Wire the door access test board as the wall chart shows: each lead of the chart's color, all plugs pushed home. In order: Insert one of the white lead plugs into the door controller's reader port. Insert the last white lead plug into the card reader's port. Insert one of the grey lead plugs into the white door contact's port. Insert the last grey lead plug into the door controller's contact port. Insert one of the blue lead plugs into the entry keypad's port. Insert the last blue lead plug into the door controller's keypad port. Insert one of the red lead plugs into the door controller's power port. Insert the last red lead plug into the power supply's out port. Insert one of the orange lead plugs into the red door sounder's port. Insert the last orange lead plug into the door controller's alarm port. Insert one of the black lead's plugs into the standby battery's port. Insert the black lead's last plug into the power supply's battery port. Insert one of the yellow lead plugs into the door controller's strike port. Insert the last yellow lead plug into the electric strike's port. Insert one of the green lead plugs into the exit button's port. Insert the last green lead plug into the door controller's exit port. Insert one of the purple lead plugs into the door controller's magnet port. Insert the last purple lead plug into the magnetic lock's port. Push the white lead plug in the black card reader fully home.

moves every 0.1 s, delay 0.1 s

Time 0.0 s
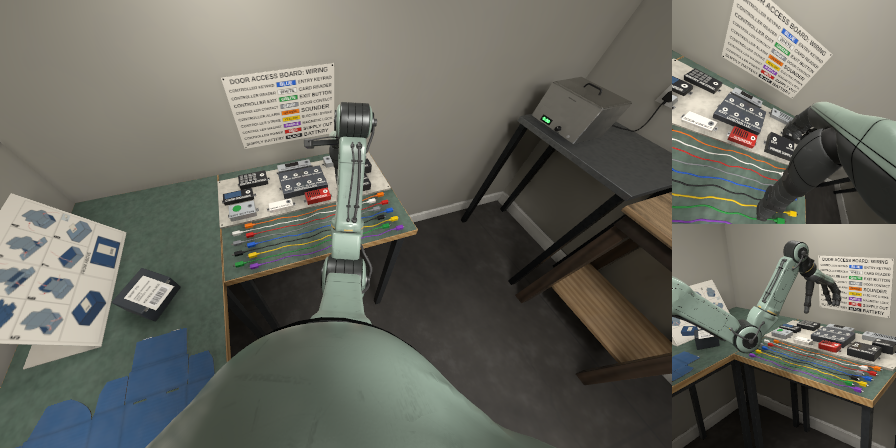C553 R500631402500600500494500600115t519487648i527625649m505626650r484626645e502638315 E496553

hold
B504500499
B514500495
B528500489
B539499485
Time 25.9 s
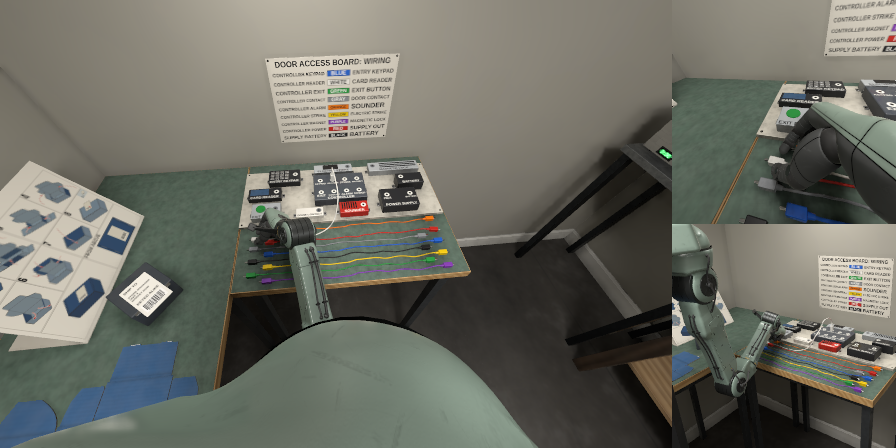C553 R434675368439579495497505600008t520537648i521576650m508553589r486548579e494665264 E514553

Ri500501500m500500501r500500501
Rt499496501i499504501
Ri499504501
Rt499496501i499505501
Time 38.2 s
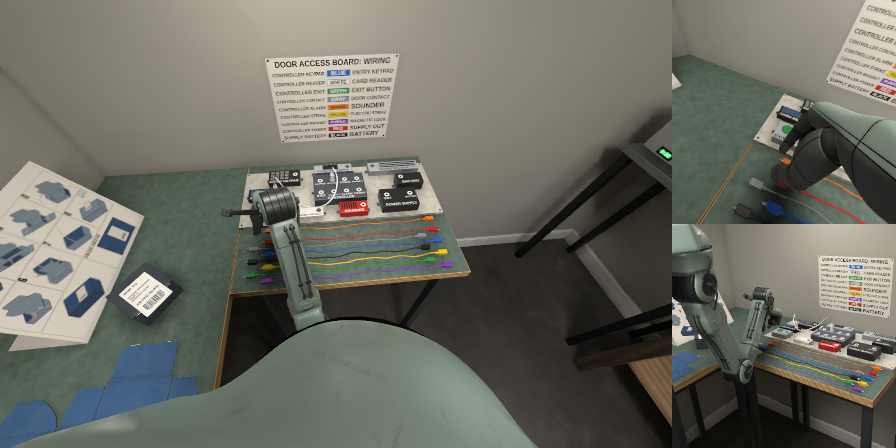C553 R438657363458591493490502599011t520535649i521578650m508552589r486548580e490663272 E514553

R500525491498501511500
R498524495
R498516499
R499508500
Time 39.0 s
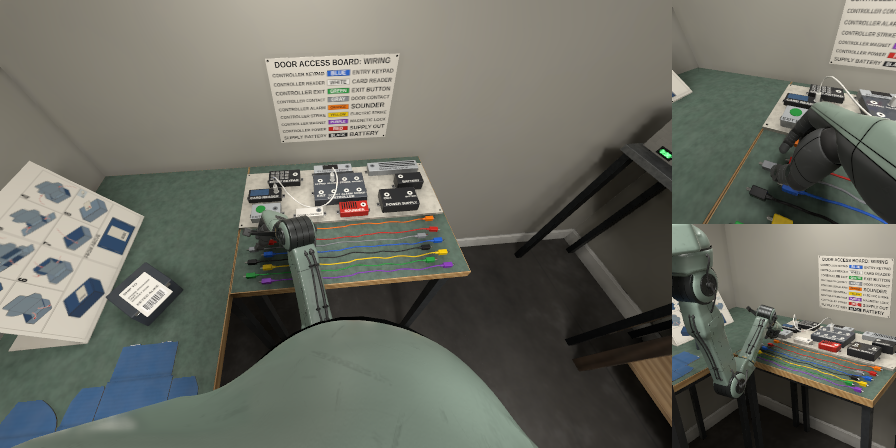C553 R438668359447584492491504599011t520535649i521578650m508552589r486548580e494665263 E514553

R491516499500501501500t500507499i500494499m500500497r500500497
R492517499t500502500i500498500m499500500r500500499
R494514498t500503499i500496499m500500499r500500499
R496512499t500497501i500503501m500500502r500500502
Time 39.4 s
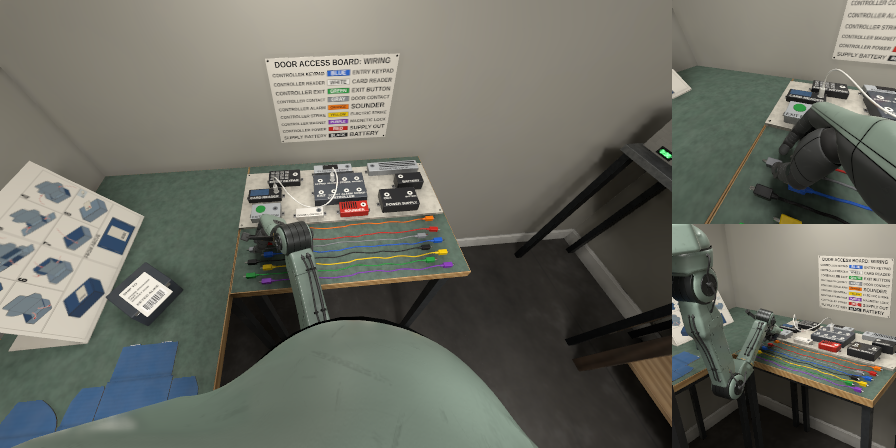C553 R435674359446584492491504600005t520539648i521574650m508552588r486548578e494666259 E514553

R498509500
R500505500
hold
Rt499497500i499503500
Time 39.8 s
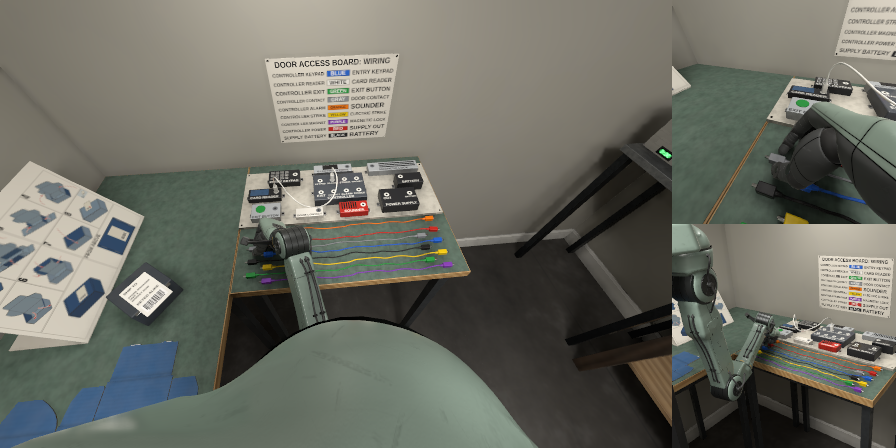C553 R434676359446584493491503600006t520538648i522574650m508552589r486548580e494666259 E514553

Rt499496500
Rt499500500i499500500
Rt499503501i499498501
Ri500498501
Rt499504500i500496500
Rt500506500i501494500
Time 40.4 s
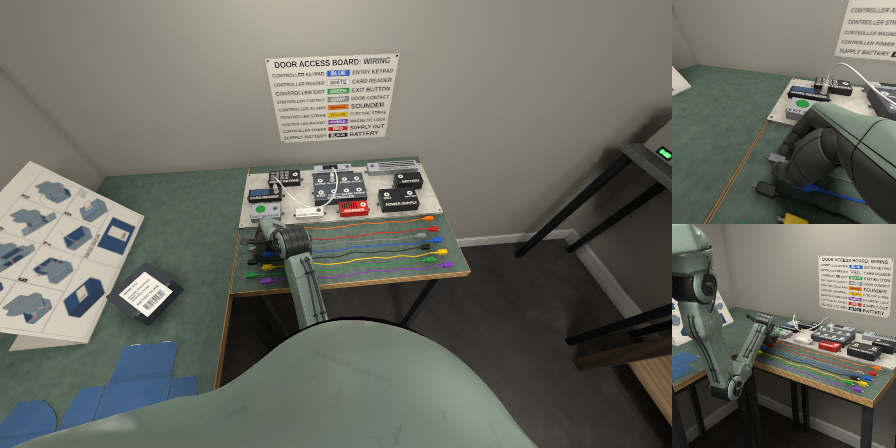C553 R434676359446584493491503600005t520539649i521574651m508552590r486548580e494666259 E514553

Rt499507500i500494500
Rt499507499i500498500
Rt500507498i501494498r500500499
Rt500514495i502487495m500500497r500500497
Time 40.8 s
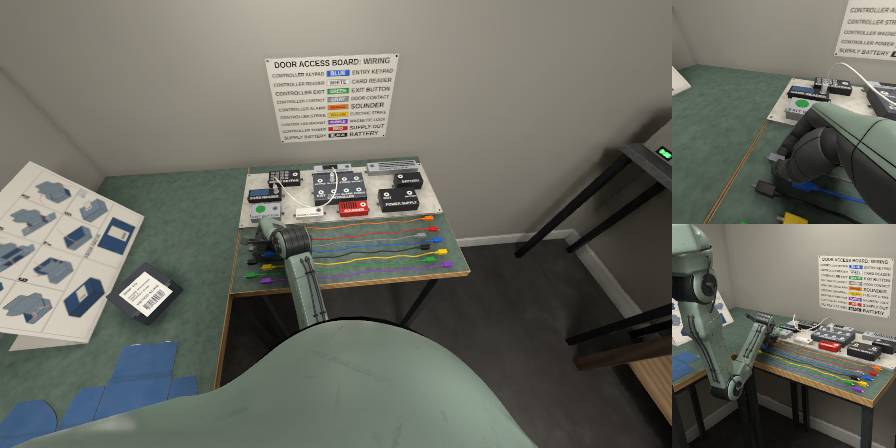C553 R434676359446584493491503600002t521541650i521571651m508552590r486548580e494666259 E514553

Rt501520492i504480492m500499496r500500496
Rt500522492
Ri503481493m500500496r500500497
Rm500500496r500500497
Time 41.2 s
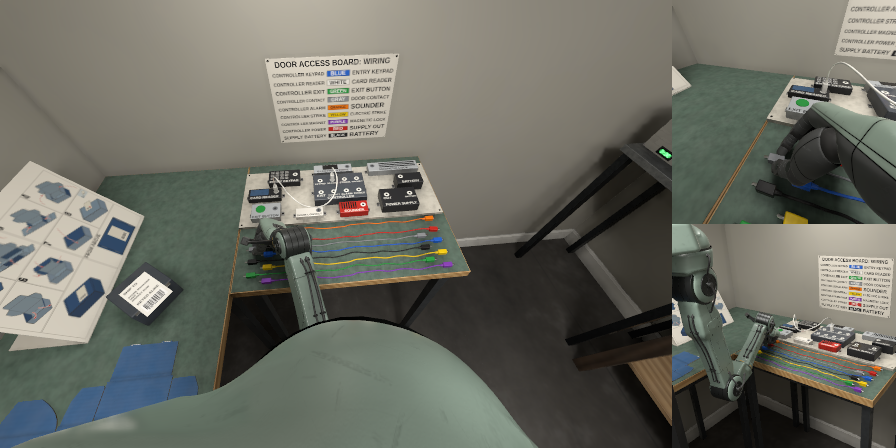C553 R434676359446584492491504600000t521541649i523568650m508552586r486548576e494666259 E514553

Rt501522493m500500496r500500497
Rm500500496r500501497
Rm500500496r500501497
R499503500
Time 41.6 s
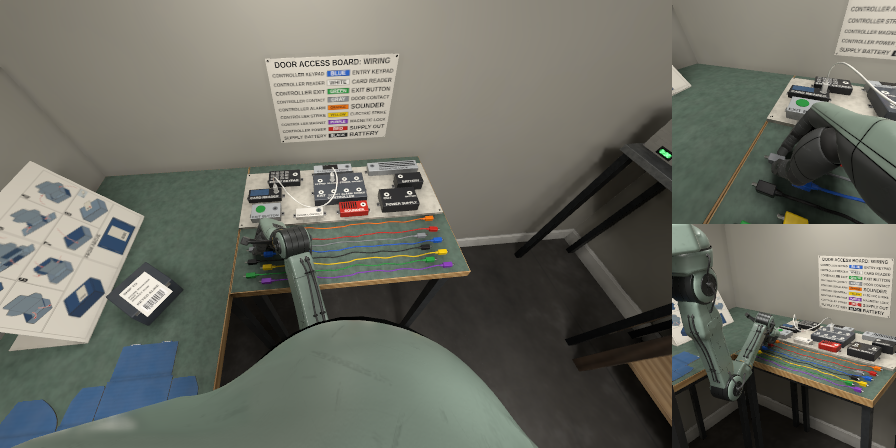C553 R434676359446584492491504600000t521541649i522568650m508552580r486549572e494666259 E514553

R499498500m500501497r500501497
R499492501
R500487501t502518494i503483494m500501498r500501498
R500487500t501512496i502489496m500501498r500501498
